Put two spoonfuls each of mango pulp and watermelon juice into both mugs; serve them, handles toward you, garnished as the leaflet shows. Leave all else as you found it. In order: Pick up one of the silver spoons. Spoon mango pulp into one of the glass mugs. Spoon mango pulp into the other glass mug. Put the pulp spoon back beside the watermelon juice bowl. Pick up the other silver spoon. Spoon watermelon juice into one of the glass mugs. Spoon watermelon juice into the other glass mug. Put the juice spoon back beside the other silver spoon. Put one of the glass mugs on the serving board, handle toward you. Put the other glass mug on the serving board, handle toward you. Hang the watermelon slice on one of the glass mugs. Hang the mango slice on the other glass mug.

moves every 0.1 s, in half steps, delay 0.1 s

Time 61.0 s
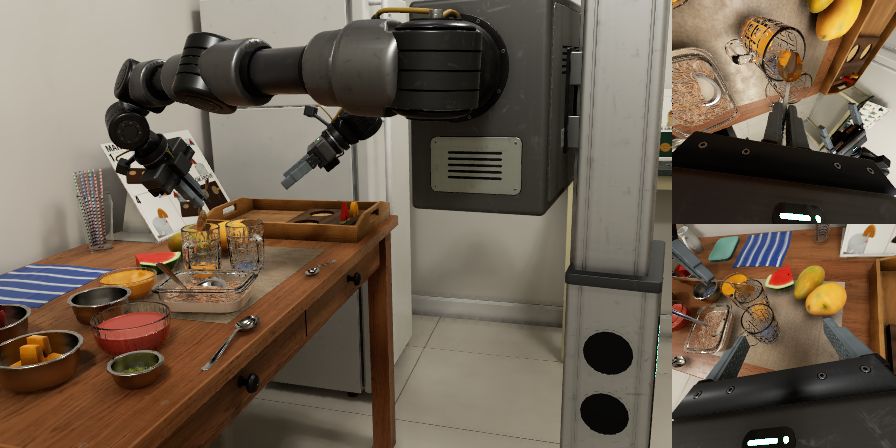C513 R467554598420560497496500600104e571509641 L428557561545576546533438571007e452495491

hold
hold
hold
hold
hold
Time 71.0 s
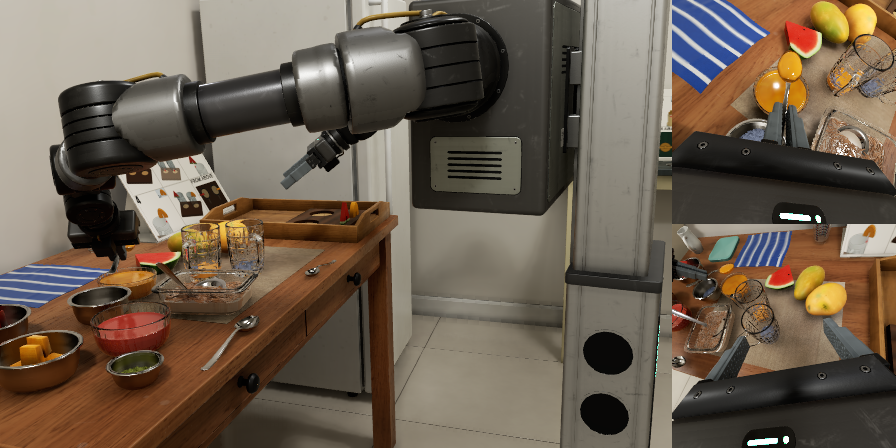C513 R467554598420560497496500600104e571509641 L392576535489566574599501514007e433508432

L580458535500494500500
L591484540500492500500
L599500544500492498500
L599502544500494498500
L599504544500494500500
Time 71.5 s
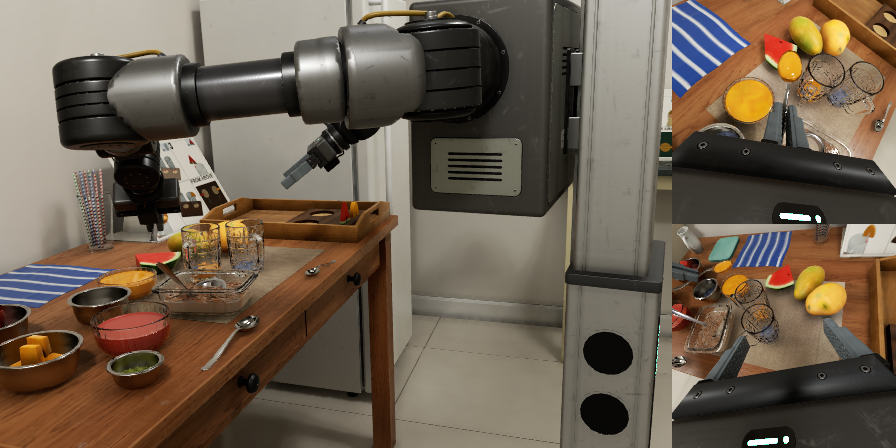C513 R467554598420560497496500600104e571509641 L411564543485567573598501520007e432503433

L599506542500492500500
L599506544500492500500
L599504544500492500500
L593502542500494500500
L588504537500494500500
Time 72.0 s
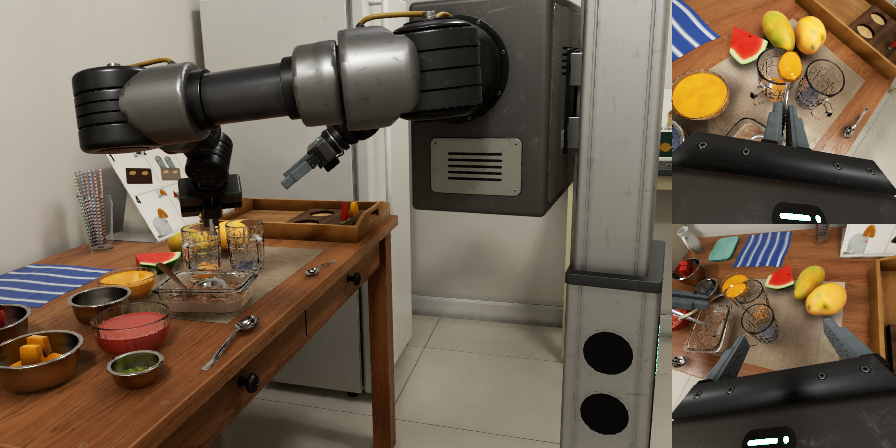C513 R467554598420560497496500600104e571509641 L435565554480567571596500526007e433505445

L571504531500494500500e513500560
L552502522500494498500e513492550
L530496513495492486500e506488534
L517492506490490471500e505480524
L507486504488488462500
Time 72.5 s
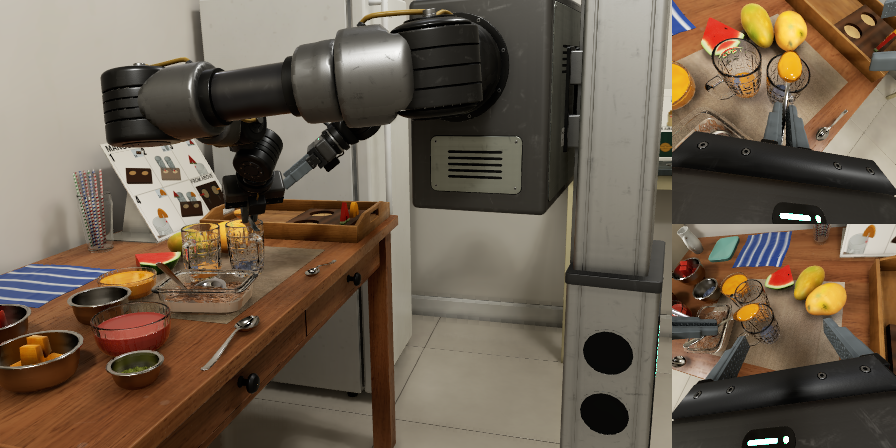C513 R467554598420560497496500600104e571509641 L451566561478568570595498532007e436505458

L505486505487486460500
L505486505487486458500
L504484507487486458500
L503484507487486458500
L503484507487486458500
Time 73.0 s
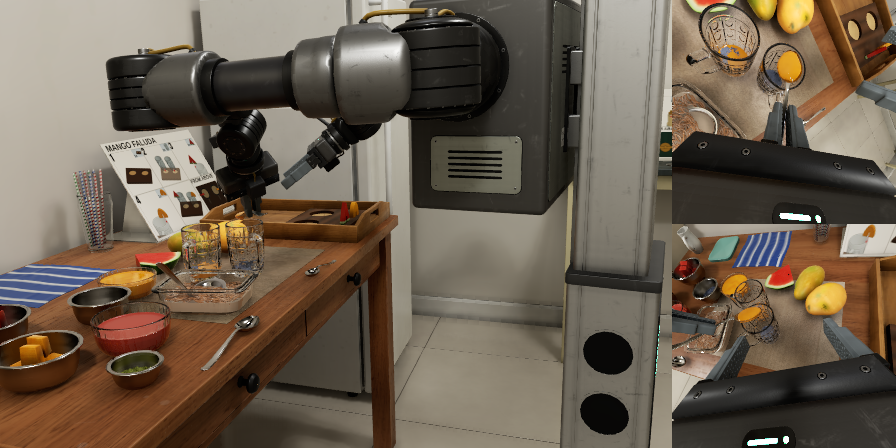C513 R467554598420560497496500600104e571509641 L453563562495579561586473543007e437500462

L501486506487484458500
L498486508487484458500
L496486507489486458500
L496486507489486458500
L494488509487486458500
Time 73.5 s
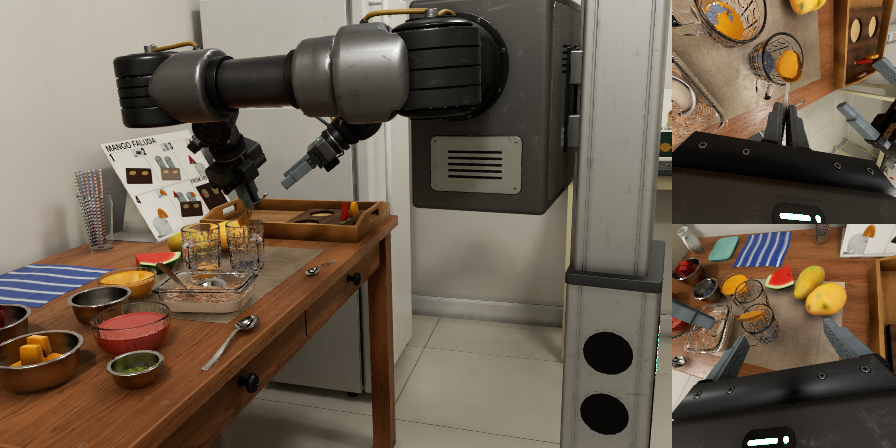C513 R467554598420560497496500600104e571509641 L453559564520583552563449558007e438499466

L494488509487486460500
L492488508488486462500
L494490507489488467500
L495494505495492478500
hold
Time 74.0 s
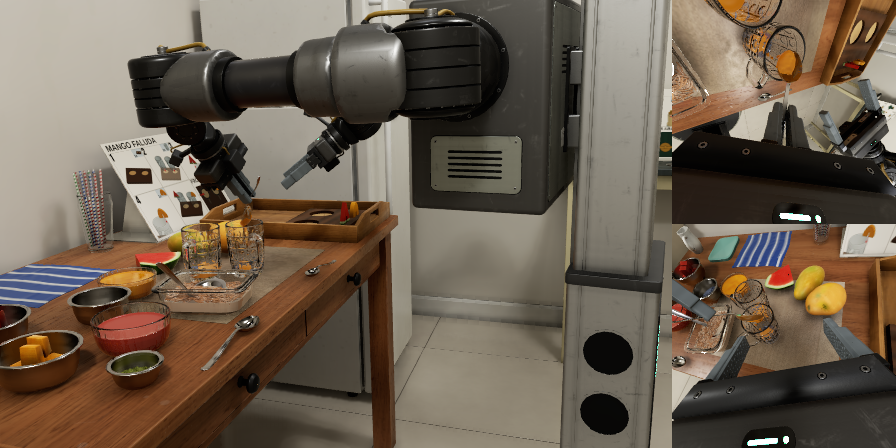C513 R467554598420560497496500600104e571509641 L451557566541578547536438570007e441499473

hold
hold
hold
hold
hold
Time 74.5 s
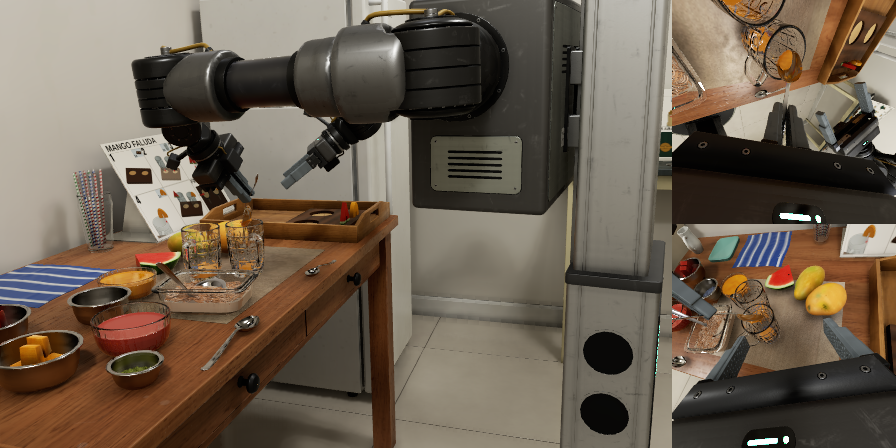C513 R467554598420560497496500600104e571509641 L451556566543576548533437571007e442500474

hold
hold
hold
hold
hold
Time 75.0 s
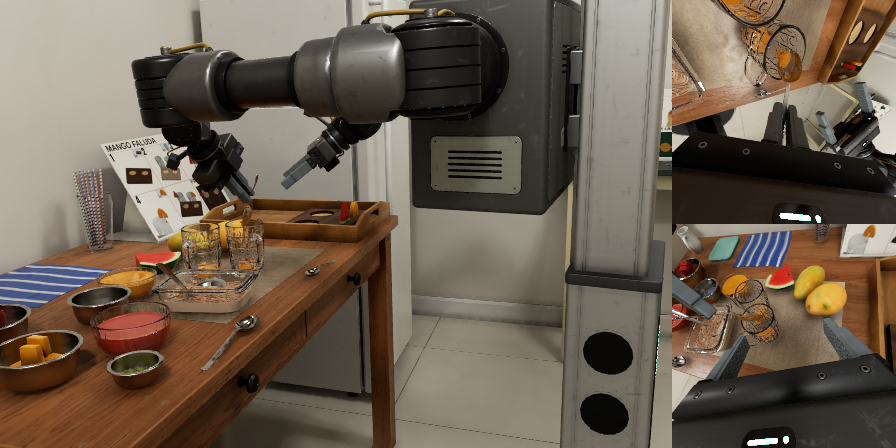C513 R467554598420560497496500600104e571509641 L451556566543577548533437571007e442500474

hold
hold
hold
hold
hold
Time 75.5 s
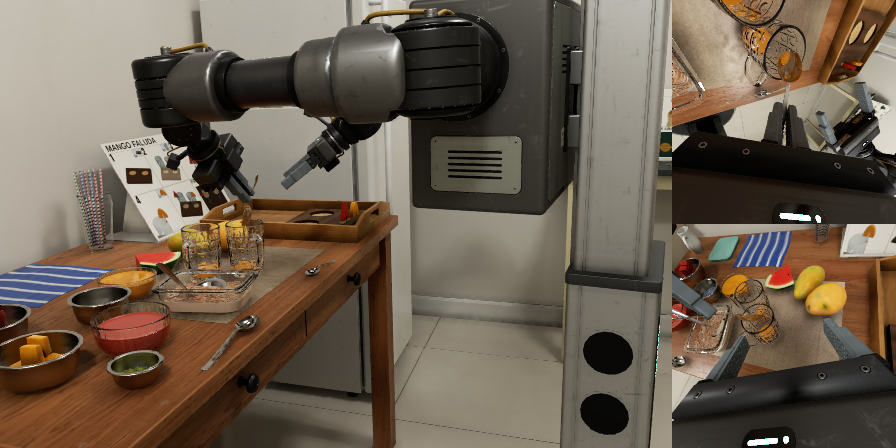C513 R467554598420560497496500600104e571509641 L451556566543577548533437571007e442500474

hold
hold
hold
hold
hold
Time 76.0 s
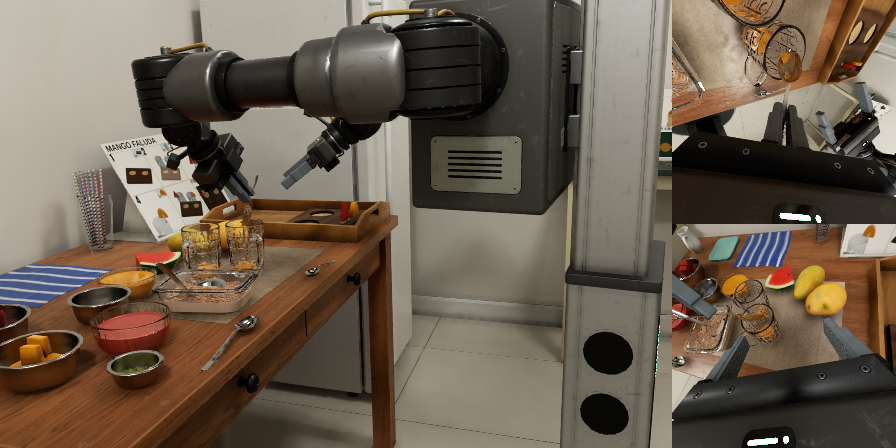C513 R467554598420560497496500600104e571509641 L451556566543577548533437571007e442500474

hold
hold
hold
hold
L505504497504506517500
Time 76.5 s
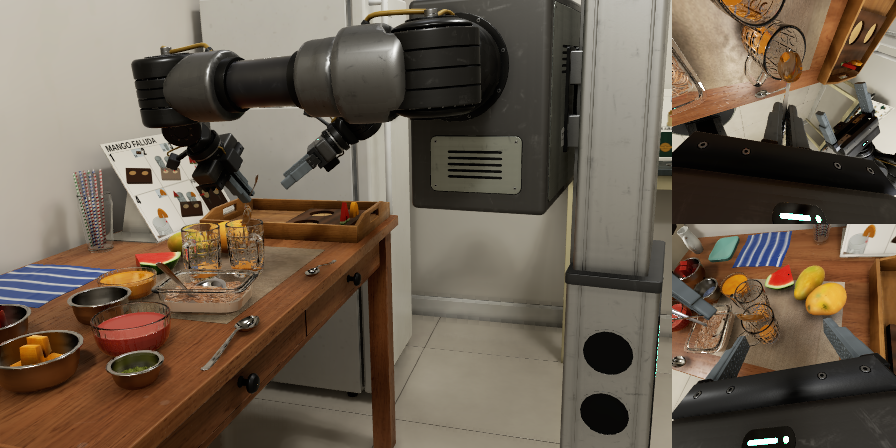C513 R467554598420560497496500600104e571509641 L451556566543577548533437571007e442500474

L508508492510514537500
L511510488516520555500
L509512488518522562500
L507516489520522564500
L505518489520524564500
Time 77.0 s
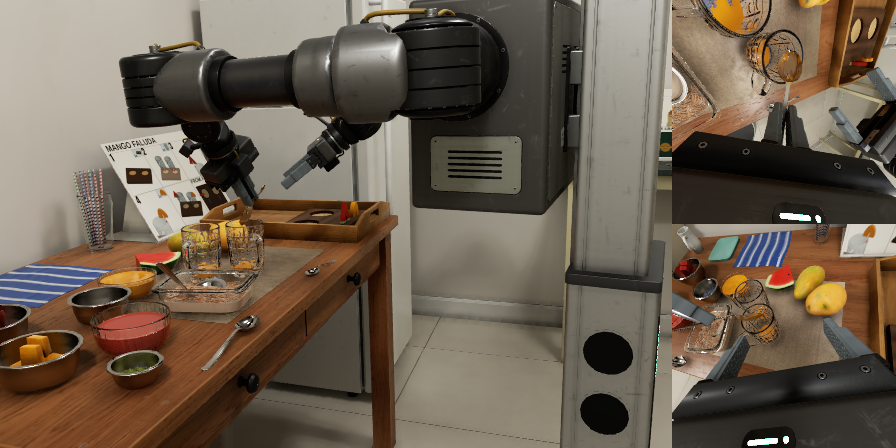C513 R467554598420560497496500600104e571509641 L453558565523583551560447560007e439499468

L502518490518524564500
L496518489518524564500
L488516489520522564500e491508475
L475516484518522562500
L445508471512520544500
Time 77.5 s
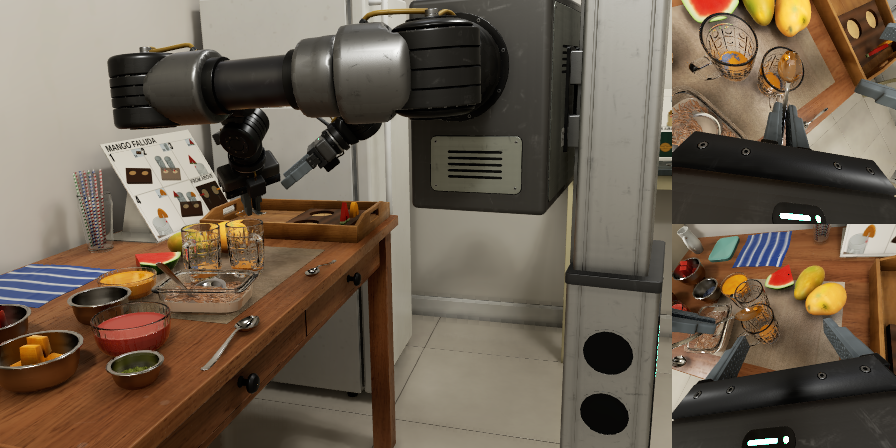C513 R467554598420560497496500600104e571509641 L452563562489577563591482538007e437500462

L419504459507516524500
L401498450502512509500
L395496449500510502500
L397494449496508499500
L397494449496508499500
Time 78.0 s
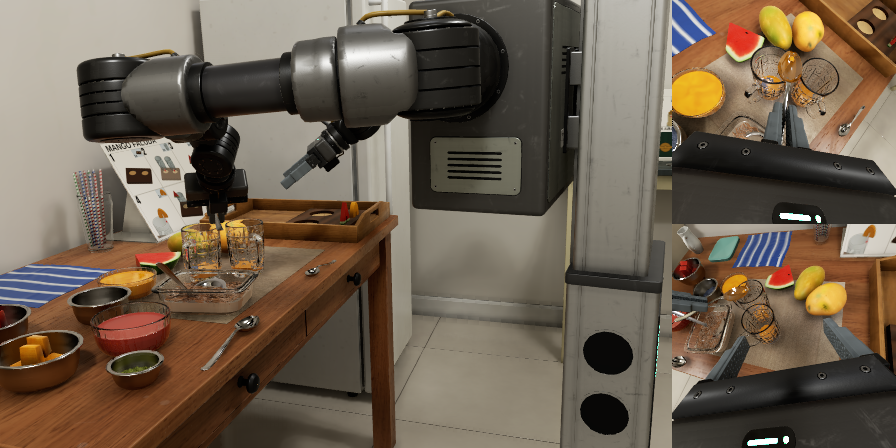C513 R467554597420560497496500600104e571509641 L433564553482570569597500525007e433502445

L397494449496508499500
L397496449498508500500
L397496449498508500500e498480475
L399502448494508501500e498478489
L407516452482506498500e501482523
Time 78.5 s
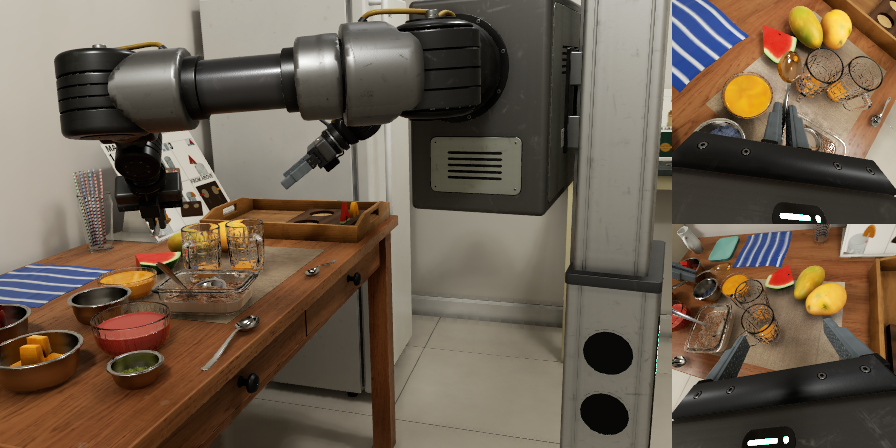C513 R467554597420560497496500600104e571509641 L408563540488572568598500518007e432499434

L424538458470506495500e501484558
L454558475458504494500
L480570487450502494500
L499568498456500496500
L501560502466498496500
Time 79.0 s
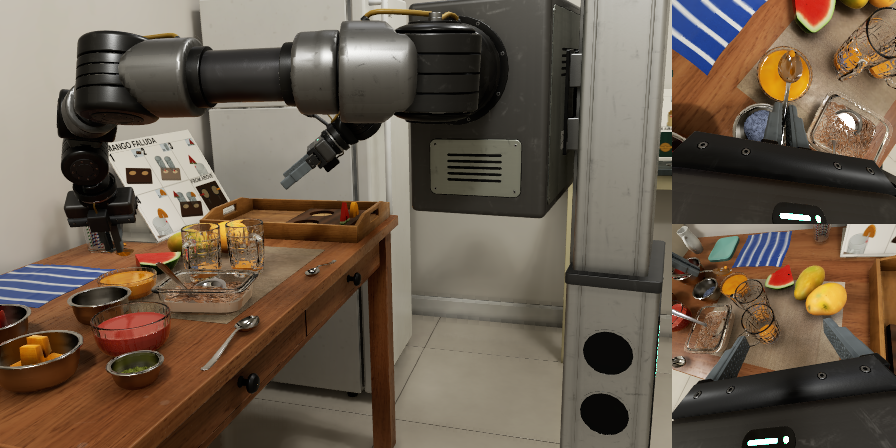C513 R467554597420560497496500600104e571509641 L392573531494588548599500513007e433495450

L501556504484498498500
L500552510500500500500
L497544514514500503500
L497530520524500504500
L499512514530500505500
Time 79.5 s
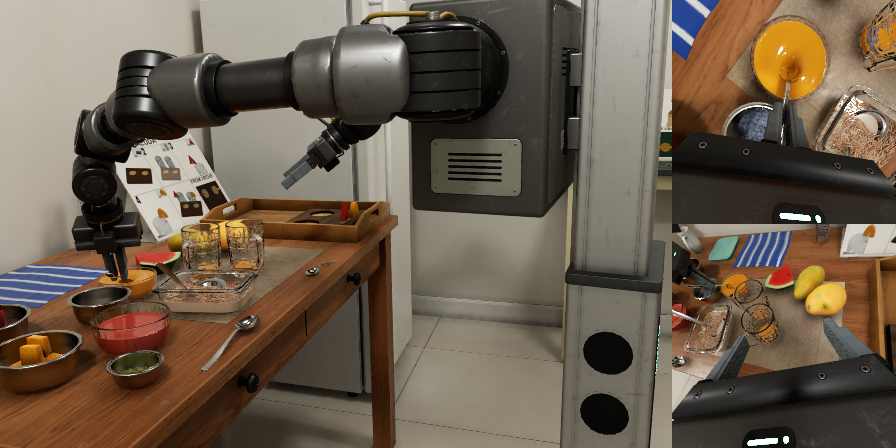C513 R467554598420560497496500600104e571509641 L392587533495593538599500513007e437502464

L501498504534500506500
L501488496542500506500
L501484494548500505500
L501486496546500507500
L499486498536500506500
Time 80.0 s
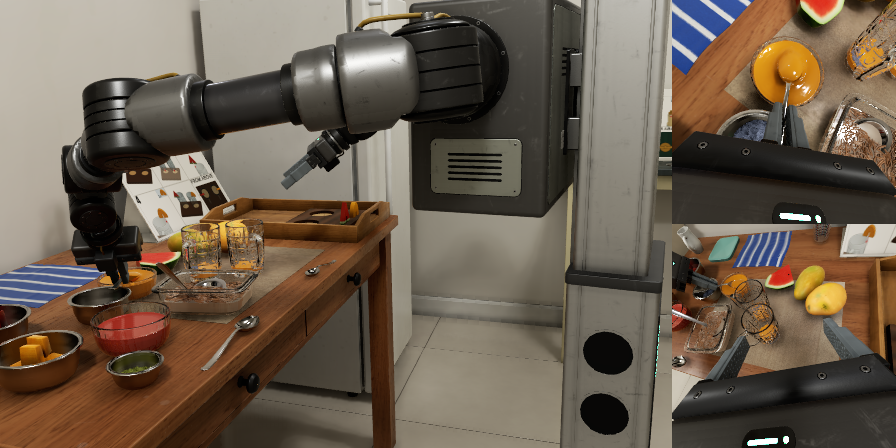C513 R467554598420560497496500600104e571509641 L392587535491577563599500513008e433511443

L500492500522500503500
hold
hold
hold
hold
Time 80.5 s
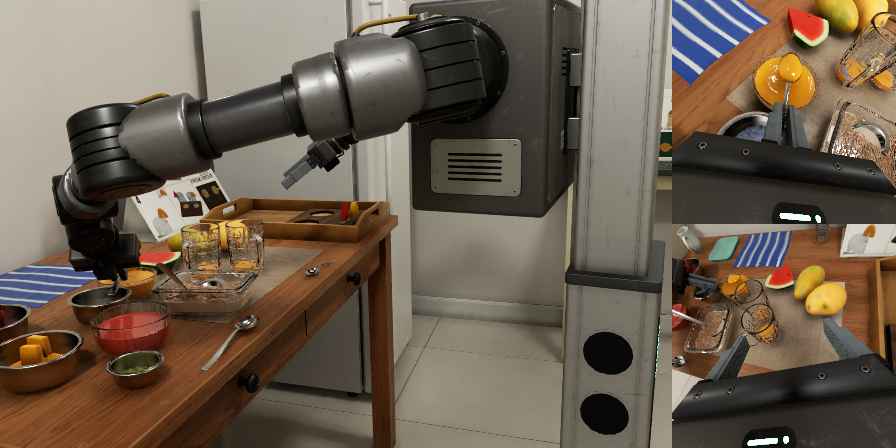C513 R467554598420560497496500600104e571509641 L391586534489565576599501514007e434517434

L502498500
hold
hold
hold
hold
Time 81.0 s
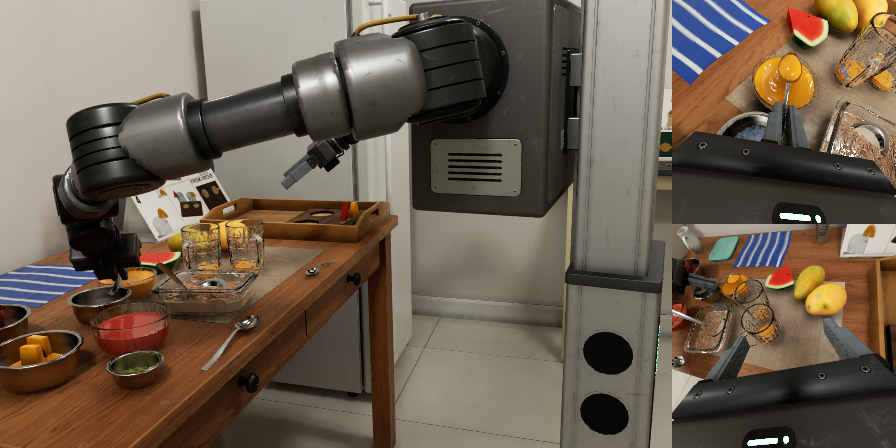C513 R467554598420560497496500600104e571509641 L392585534489565575599501514007e434516434

hold
hold
L500500500
hold
hold
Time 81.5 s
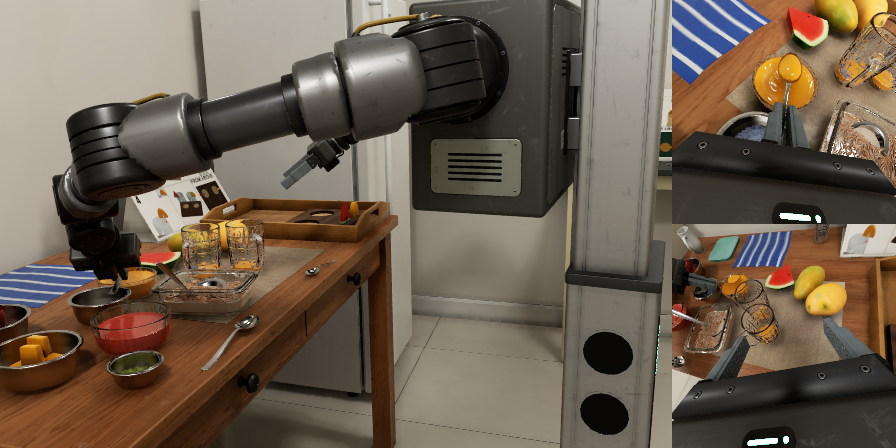C513 R467554598420560497496500600104e571509641 L391585534489565575599501514007e434516434

hold
hold
hold
hold
hold
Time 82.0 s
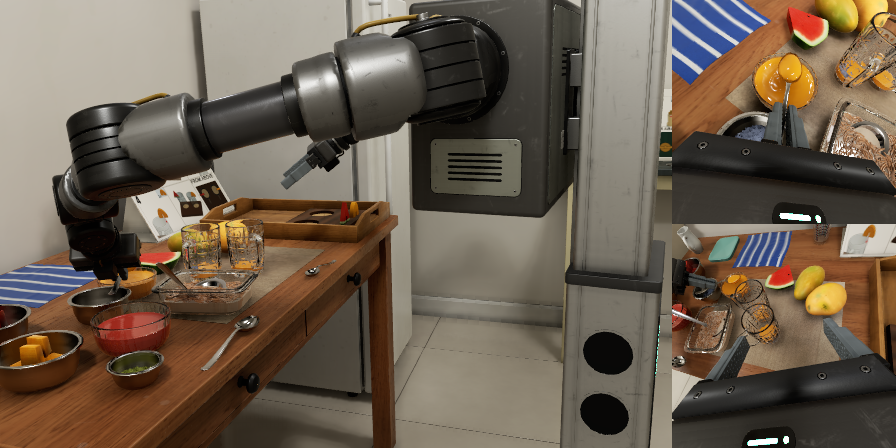C513 R467554598420560497496500600104e571509641 L391585534489565575599501514007e434517434

hold
hold
hold
hold
hold
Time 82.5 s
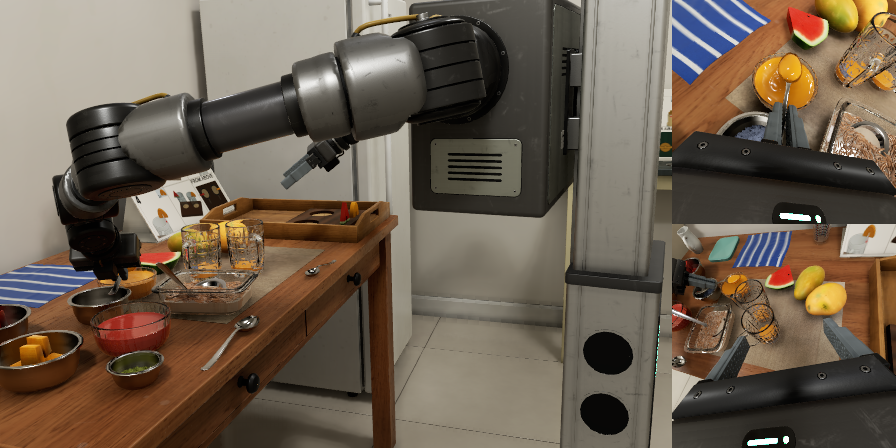C513 R467554598420560497496500600104e571509641 L392585534489565575599501514007e434517434

hold
hold
hold
hold
hold
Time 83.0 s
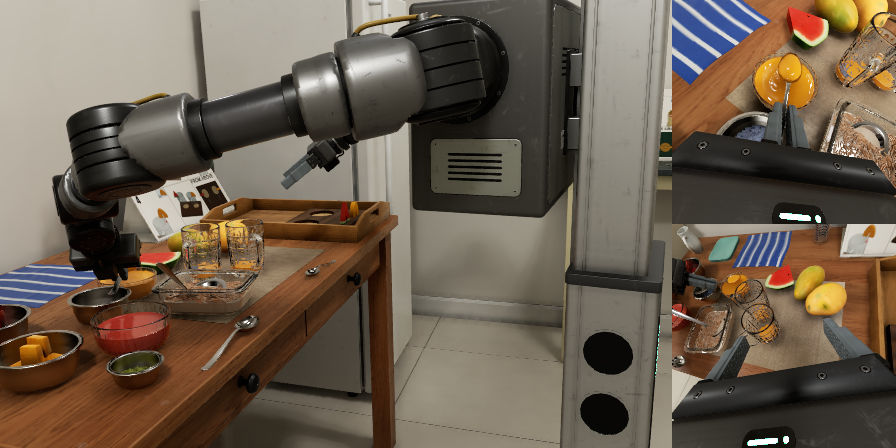C513 R467554598420560497496500600104e571509641 L392585534489565575599501514007e434517434

hold
hold
hold
hold
hold
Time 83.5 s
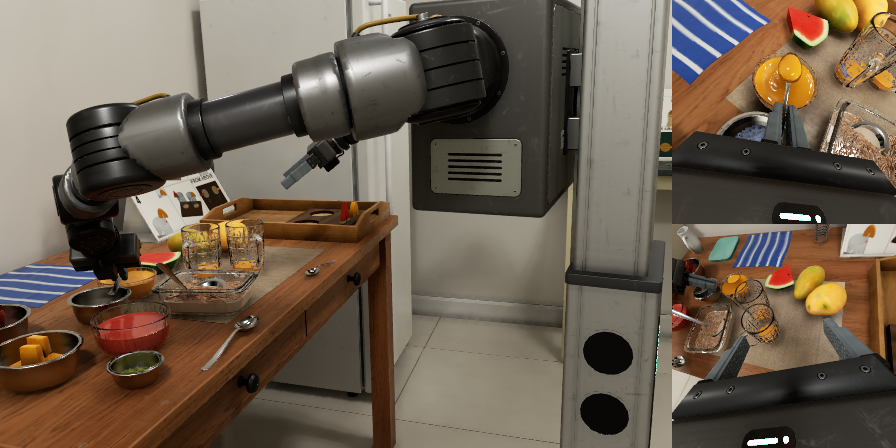C513 R467554598420560497496500600104e571509641 L391585534489565575599501514007e434517434

hold
hold
hold
hold
hold
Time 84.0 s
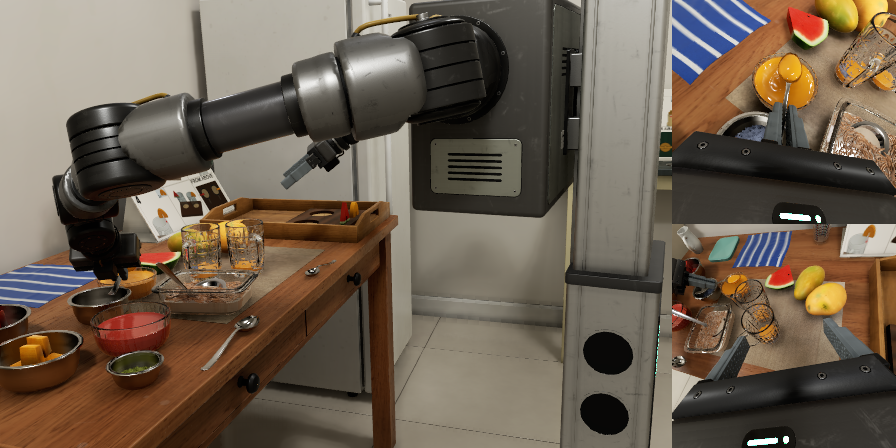C513 R467554598420560497496500600104e571509641 L391585534489565575599501514007e434517434

hold
L500478500
L500454500
L504426501
L511414505498500500500
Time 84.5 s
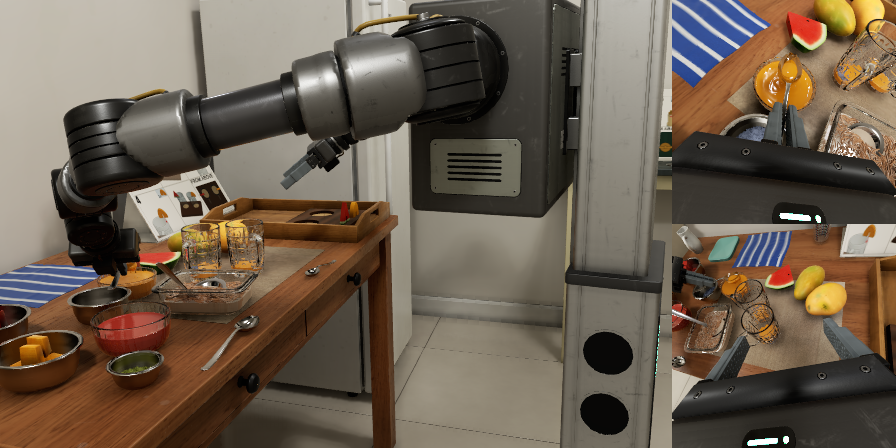C513 R467554598420560497496500600104e571509641 L391582534489565575599501514008e433514433

L534416514498498500500
L558430526498496500500
L580460535500494500500
L591482540500492498500
L599498544500492498500
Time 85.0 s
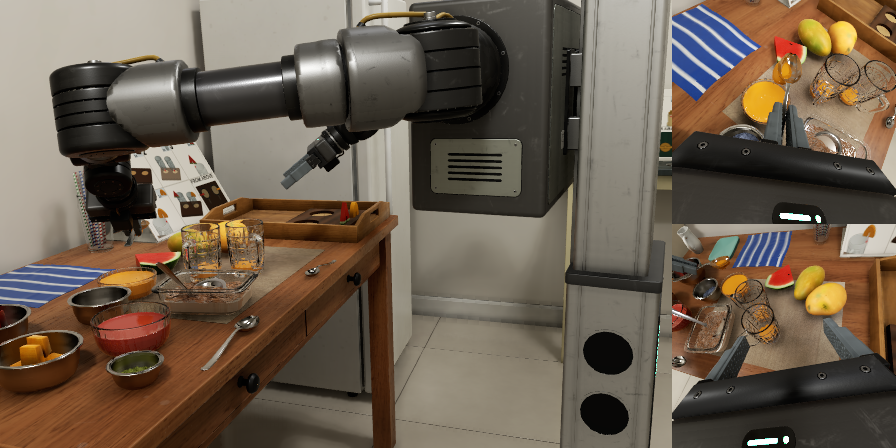C513 R467554598420560497496500600104e571509641 L399565538487566574599501516008e432504430

L599502544500492500500
L601506544500494500500
L601506544500494500500
L599504544500492500500
L597504543500492500500e508506563
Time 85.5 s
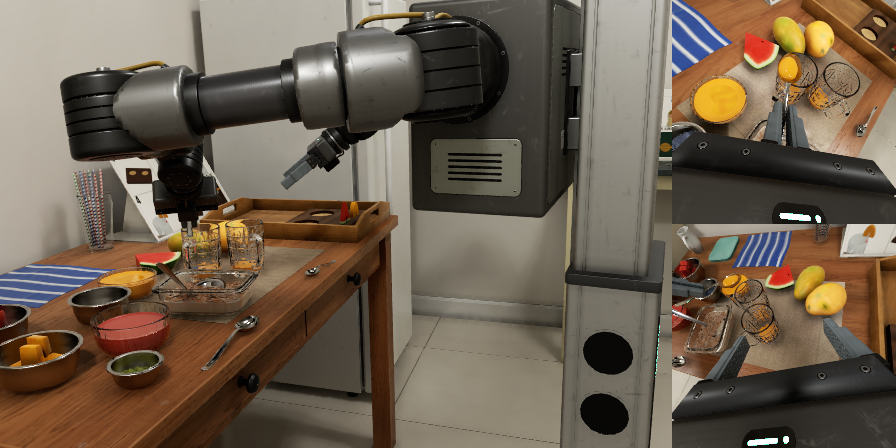C513 R467554598420560497496500600104e571509641 L426565550482566573597500523008e432507437

L595504543502492500500e512504571
L589504539500494500500e512502571
L573504531500494500500e514506563
L552500522499496498500e511502548
L532498514495492485500e506492534
